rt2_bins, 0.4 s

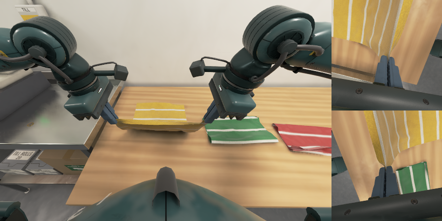R 337 -123 1042, 14 15 -98, 99 -1 14, 1. L 344 157 1030, 12 -14 -98, -99 1 -12, 2. Base. Head 0 43. Camera 112 0 1281, 73 0 -68, 0 -100 0

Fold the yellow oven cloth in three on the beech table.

0 90 129 85 128 166 129 253 90 128 87 129 166 128 253 128 128 128 128 128
